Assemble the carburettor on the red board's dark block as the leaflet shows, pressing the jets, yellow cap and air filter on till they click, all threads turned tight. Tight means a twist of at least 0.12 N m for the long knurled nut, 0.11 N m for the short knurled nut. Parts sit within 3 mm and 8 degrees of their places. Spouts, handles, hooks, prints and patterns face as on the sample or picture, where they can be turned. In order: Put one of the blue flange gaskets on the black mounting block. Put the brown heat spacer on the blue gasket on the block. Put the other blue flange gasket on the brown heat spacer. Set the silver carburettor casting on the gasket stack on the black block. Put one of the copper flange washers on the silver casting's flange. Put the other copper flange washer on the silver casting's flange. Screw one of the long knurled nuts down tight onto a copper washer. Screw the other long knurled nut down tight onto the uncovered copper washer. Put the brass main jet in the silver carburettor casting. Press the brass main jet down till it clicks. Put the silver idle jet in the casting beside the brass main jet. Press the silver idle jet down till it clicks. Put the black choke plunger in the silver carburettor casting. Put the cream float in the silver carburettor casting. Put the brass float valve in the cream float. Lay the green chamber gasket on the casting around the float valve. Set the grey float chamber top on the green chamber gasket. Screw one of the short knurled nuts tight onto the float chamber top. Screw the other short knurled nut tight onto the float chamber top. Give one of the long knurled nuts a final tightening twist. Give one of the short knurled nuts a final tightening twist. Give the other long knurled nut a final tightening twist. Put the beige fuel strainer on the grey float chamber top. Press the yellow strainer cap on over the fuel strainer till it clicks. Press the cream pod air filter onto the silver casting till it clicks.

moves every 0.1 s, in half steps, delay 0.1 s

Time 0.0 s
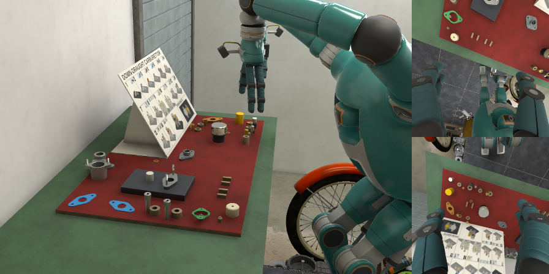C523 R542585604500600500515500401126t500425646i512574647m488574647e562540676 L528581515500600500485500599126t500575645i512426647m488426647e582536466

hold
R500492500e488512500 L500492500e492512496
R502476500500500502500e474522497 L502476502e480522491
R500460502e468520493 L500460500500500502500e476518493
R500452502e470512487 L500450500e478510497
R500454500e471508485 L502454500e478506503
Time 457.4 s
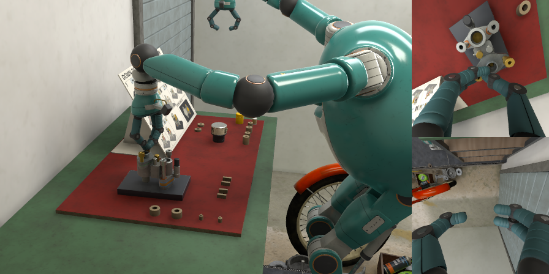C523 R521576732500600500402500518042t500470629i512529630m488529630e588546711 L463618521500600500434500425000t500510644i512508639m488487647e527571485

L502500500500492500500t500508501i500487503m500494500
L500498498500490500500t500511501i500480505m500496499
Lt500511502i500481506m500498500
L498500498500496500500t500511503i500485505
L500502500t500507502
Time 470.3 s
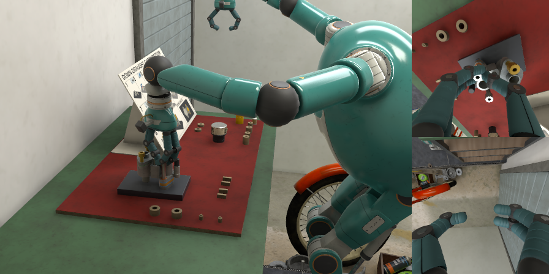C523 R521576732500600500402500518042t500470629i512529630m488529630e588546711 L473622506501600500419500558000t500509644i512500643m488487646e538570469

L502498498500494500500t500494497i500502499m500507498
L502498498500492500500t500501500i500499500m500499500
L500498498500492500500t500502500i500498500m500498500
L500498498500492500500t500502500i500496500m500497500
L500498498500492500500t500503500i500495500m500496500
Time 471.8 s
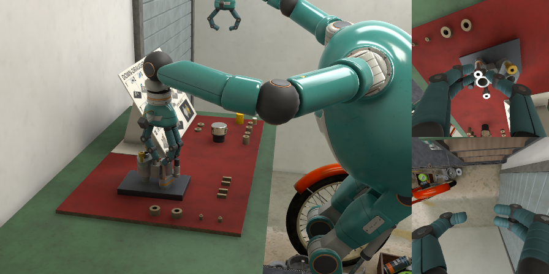C523 R521576732500600500402500518042t500470629i512529630m488529630e588546711 L473618505501600501413500550019t500517645i512482646m488481646e538569470

L472446505498474500500
L452464507498454500500
L446490508498448500500
L454508507500456502500
L468520505500470502500
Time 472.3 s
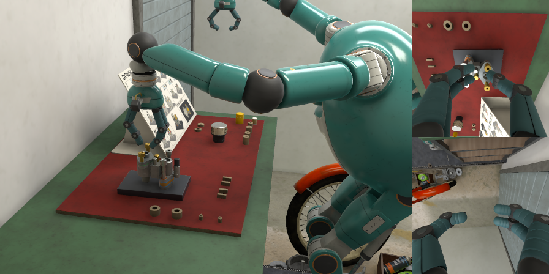C523 R521576732500600500402500518042t500470629i512529630m488529630e588546711 L463609507501600500402501518020t500519645i512482646m488482646e531566478

L486524501
L498520500498496500500
L500510498
L500504500
hold
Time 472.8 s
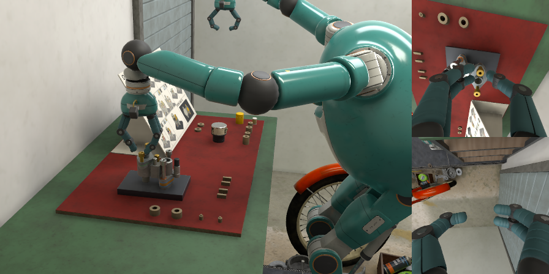C523 R521576732500600500402500518042t500470629i512529630m488529630e588546711 L460613507500600500400500508020t500519645i512482646m488482646e529568481

hold
hold
L500510500
L498520500
L498522500
L500518502
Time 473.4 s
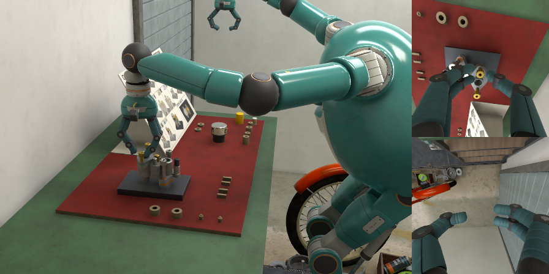C523 R521576732500600500402500518042t500470629i512529630m488529630e588546711 L460615507500600499400500508020t500519645i512482646m488482646e529569481

L500510502
hold
hold
Lt500496500i500504500m500503500
L498500500t500495500i500505500m500504500
Lm500504500
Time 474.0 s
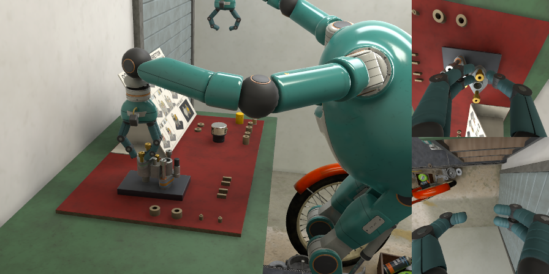C523 R521576732500600500402500518042t500470629i512529630m488529630e588546711 L460618507500600499400500508019t500519645i512482647m488483646e529570481

Lt500495500i500505500m500504500
Lt500495500i500505500m500504500
Lt500495500i500505500m500499500
L500500500502502500500t500501500i500505500m500499500
L500500500502512500500i500505500
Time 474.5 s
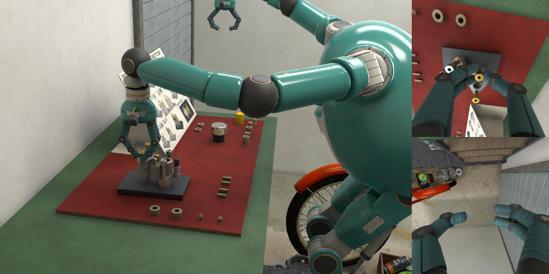C523 R521576732500600500402500518042t500470629i512529630m488529630e588546711 L460618507500600499400500508007t500513646i512490647m488486647e529570481

L500500500500522500500i500505500
L498500500500532500500t500490497i500504498m500506498
L498500500500540500500t500485494i500506496m500510496
L498500502500544502500i500505496
L500500502500544500500t500487494i500505497m500511496
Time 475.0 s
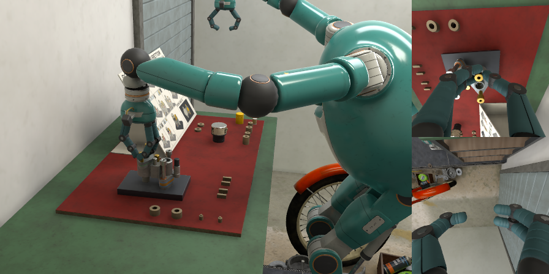C523 R521576732500600500402500518042t500470629i512529630m488529630e588546711 L459618507500600500405500531002t500511645i512497645m488486646e528570482

L502500500500544500500t500485493i500505498m500514495
L500500500500544500500t500483492i500506497m500516494
L500500498498544500500t500481490i500507497m500517493
L500498498498542500500t500480489i500508496m500519492
L500498498500532500500t500478488i500509496m500521491
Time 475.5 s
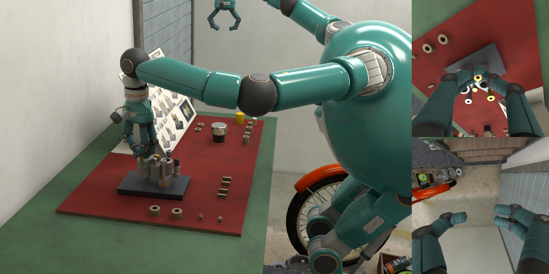C523 R521576732500600500402500518042t500470629i512529630m488529630e588546711 L459618508500600500426500567000t500509645i512501642m488486646e528570482

L502500498500522500500i500507496
L502500498500516502500m500521490
L502500498500514502500
L502500498500514500500
L502500498500514500500
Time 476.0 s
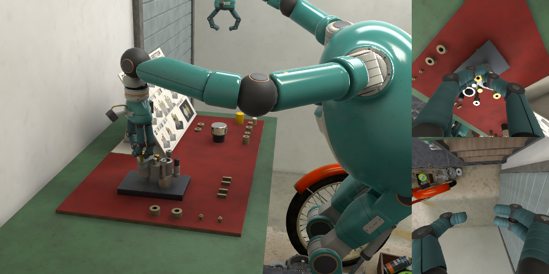C523 R521576732500600500402500518042t500470629i512529630m488529630e588546711 L459618508499600500442500581000t500508645i512504642m488486646e528570482

L502498498500514500500
L502498498500516500500
L500500500500494500500
hold
hold
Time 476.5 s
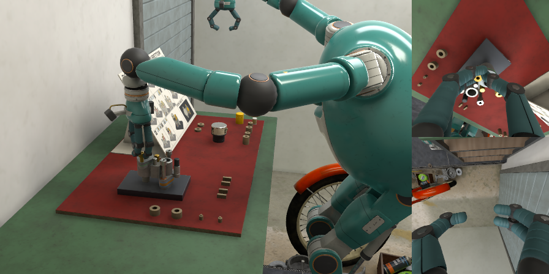C523 R521576732500600500402500518042t500470629i512529630m488529630e588546711 L459618508500600500448500585000t500508645i512504642m488486646e528570482

hold
hold
L502500500500514500500
L502500500500526500500
L502500500500530500500
L502500500500528500500
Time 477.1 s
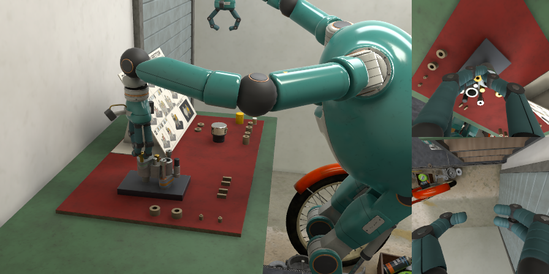C523 R521576732500600500402500518042t500470629i512529630m488529630e588546711 L459618508500600500453500588000t500508645i512503642m488486646e528570482

L500500500500518500500
hold
hold
L502500498500500502500t500484492i500505497m500516493
L502498498500496502500t500495497i500502499m500506498
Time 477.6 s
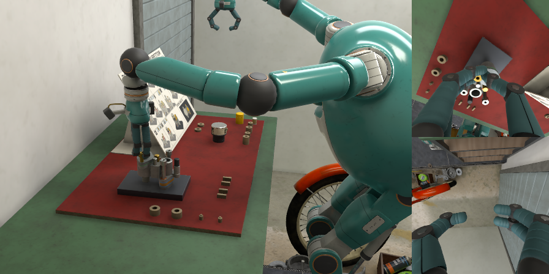C523 R521576732500600500402500518042t500470629i512529630m488529630e588546711 L459618509500600500465500594000t500508644i512503642m488486646e528570483

L500498498500494500500t500501500i500499500m500499500
L500498500500492500500t500502500i500498500m500498500
L500500500500492500500t500502500i500496500m500496500
L500500500500492500500t500504500i500495501m500495500
Lt500507500i500486503m500493500
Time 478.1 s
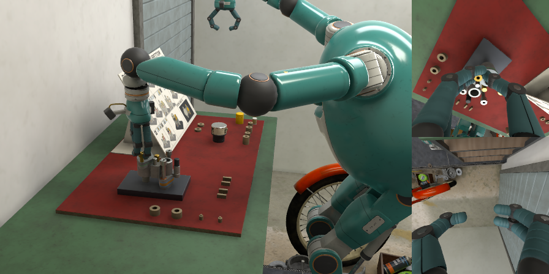C523 R521576732500600500402500518042t500470629i512529630m488529630e588546711 L459618508500600500459499591001t500511645i512502641m488484647e528570482

L502498502500498500500t500508500i500485504m500495500
Li500486503m500499500
L500500498t500503500i500491502m500504500
L500498498i500494501m500504500
L500480500500496500500i500497501
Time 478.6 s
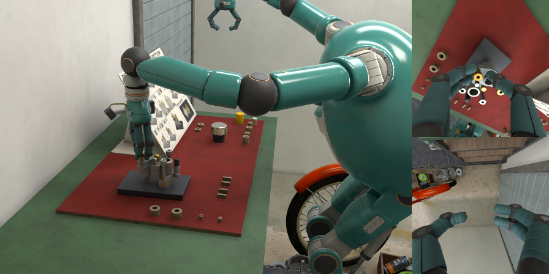C523 R521576732500600500402500518042t500470629i512529630m488529630e588546711 L459617508500600500456500590020t500519645i512485645m488479647e528569482

L502462502500488500500i500498501m500501500
L509466505500464500500
L513478509500440500500
L517490510500424500500
L517498510500418500500
